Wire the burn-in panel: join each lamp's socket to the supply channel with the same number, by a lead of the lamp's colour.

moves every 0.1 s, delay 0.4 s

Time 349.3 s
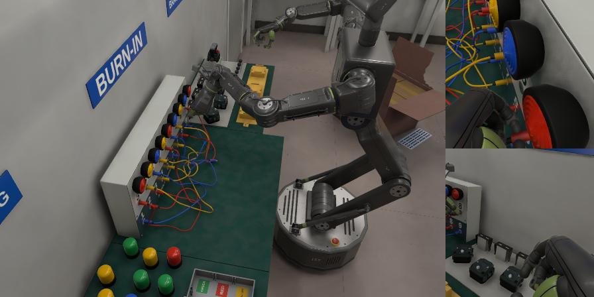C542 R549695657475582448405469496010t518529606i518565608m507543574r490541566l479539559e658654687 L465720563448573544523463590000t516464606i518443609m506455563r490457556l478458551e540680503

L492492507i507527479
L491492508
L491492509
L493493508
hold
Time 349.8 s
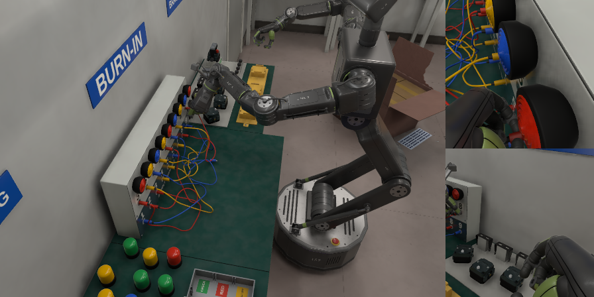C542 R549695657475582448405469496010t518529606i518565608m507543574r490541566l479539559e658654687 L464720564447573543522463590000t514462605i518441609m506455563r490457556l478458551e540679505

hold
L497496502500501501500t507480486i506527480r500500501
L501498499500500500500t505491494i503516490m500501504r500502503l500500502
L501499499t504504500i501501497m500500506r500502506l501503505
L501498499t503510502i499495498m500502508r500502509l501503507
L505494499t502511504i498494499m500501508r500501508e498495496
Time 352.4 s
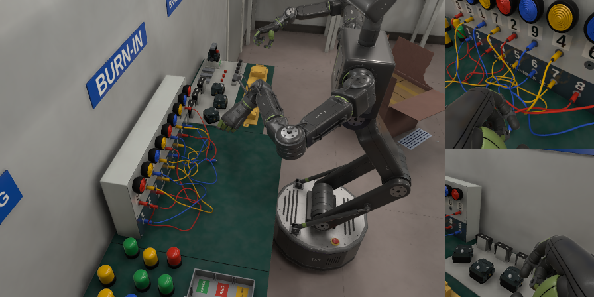C542 R549695658475582448405469496010t518529606i518565608m507543574r490541566l479539559e658654687 L505718530474587542572489568010t518471607i517435608m506456575r490460566l478461560e558674451

L514503477497509502500
L511503480498505501500
L509502485499502500500
L505500492
hold
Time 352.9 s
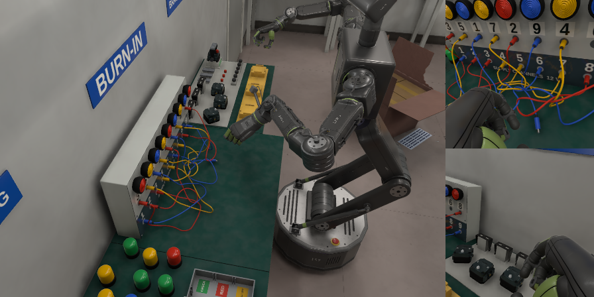C542 R549695657475582448405469496010t518529606i518565608m507543574r490541566l479539559e658654687 L514720515480590538588499548010t518471607i517435608m506456575r490460566l478461560e575669436

L500499500500500500500
hold
hold
hold
L500503501500502500500
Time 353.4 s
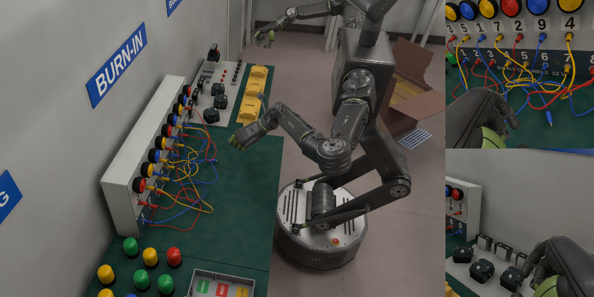C542 R549695657475582448405469496010t518529606i518565608m507543574r490541566l479539559e658654687 L517721510481591537589500545010t518471607i517435608m506456575r490460566l478461560e580667433

L500507503499504500500
L500509504499507499500
L500508504499509499500
L500507504498512499500
L500507504497515499500
L500508504497517499500
L500509505496517500500
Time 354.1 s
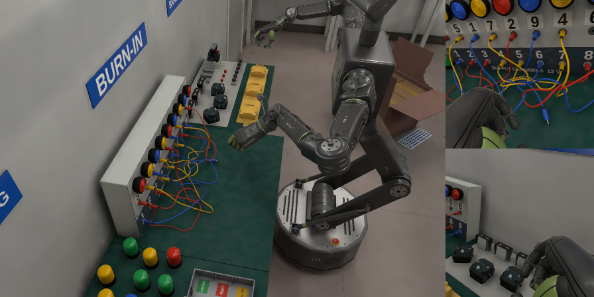C542 R549695657475582448405469496010t518529606i518565608m507543574r490541566l479539559e658654687 L517724511484591538592500538010t518471607i517435608m506456575r490460566l478461560e580668433

L500509505496517500500
L499509505497518500500
L499509505497518500500
L500509506496518500500
L500509506496518500500e493497503
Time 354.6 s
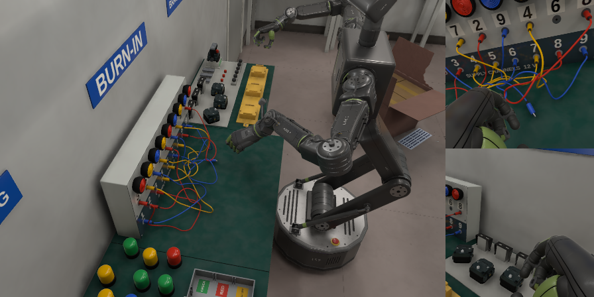C542 R549695657475582448405469496010t518529606i518565608m507543574r490541566l479539559e658654687 L517729514496594535599501510010t518471607i517435608m506456575r490460566l478461560e580668433

L499508505497518501500
L499509505497518501500
L500510505496518501500
L499509505496518501500
L498509505497518501500
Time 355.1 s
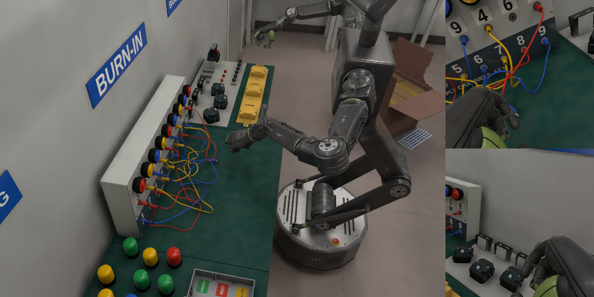C542 R549695657475582448405469496010t518529606i518565608m507543574r490541566l479539559e658654687 L517735517506596528597500477010t518471607i517435608m506456575r490460566l478461560e577668434

L497508504497518502500
L497509504497518502500
L496509504497518503500
L495508504498518503500
L494507503498518503500
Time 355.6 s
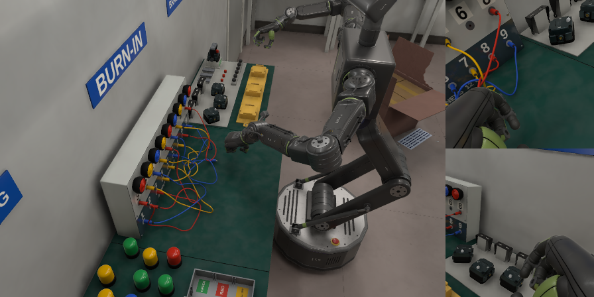C542 R549695657475582448405469496010t518529606i518565608m507543574r490541566l479539559e658654687 L516741519512598518583500444010t518471607i517435608m506456575r490460566l478461560e572669437

L494507502497518503500
L493507502497518503500
L492506501498518503500e488504511
L492504501499518503500
L492503500499516504500
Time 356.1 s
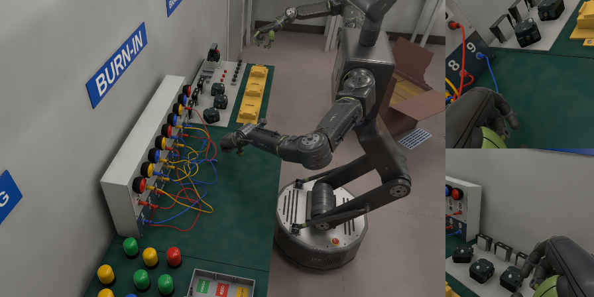C542 R549695657475582448405469496010t518529606i518565608m507543574r490541566l479539559e658654687 L513745521512599510562500422010t518471607i517435608m506456575r490460566l478461560e566671442

L493503499499513503500
L492503498499511502500
L489502498500508502500
L485502497500504501500
L479502495
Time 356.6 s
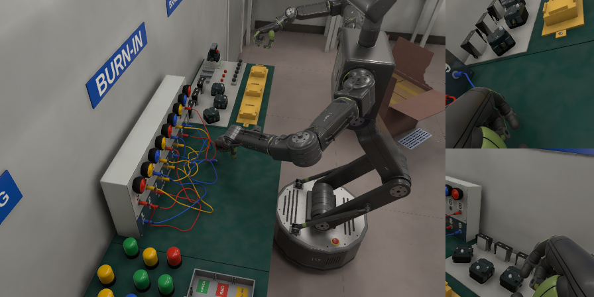C542 R549695657476582448405469496010t518529606i518565608m507543574r490541566l479539559e658654687 L508748521508600503536500407010t518471607i517435608m506456575r490460566l478461560e561674448

L473502492
L471501491
L474500492l501500500
L481500494
L487500496
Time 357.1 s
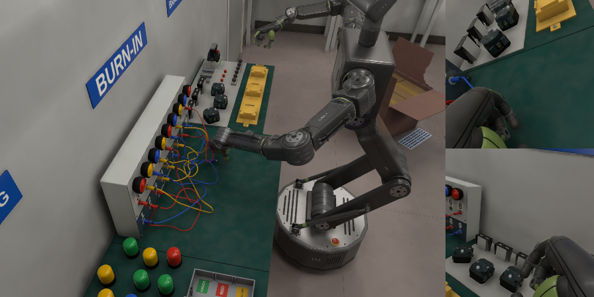C542 R549695657475582448405469496010t518529606i518565608m507543574r490541566l479539559e658654687 L500750520507600502526500404010t518471607i517435608m506456575r490460566l478461560e557678454

L494499497
Ll500501500
hold
hold
hold
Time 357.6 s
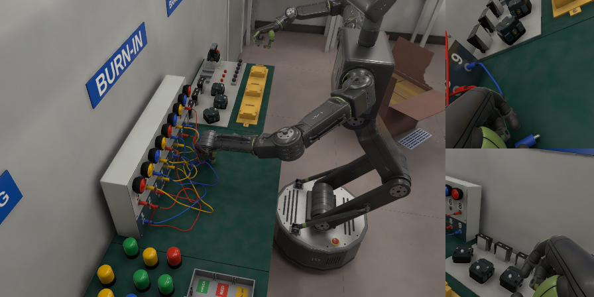C542 R549695658475582448405469496010t518529606i518565608m507543574r490541566l479539559e658654687 L488751517507600502526500404010t518471607i517435608m506456575r490460566l479461560e552680460

L500501499500499500500
L500503498500497500500
L500505497501494500500e501499498
L500506497501492499500l501500500
L500505497500492499500
L501506497500493500500l500499500
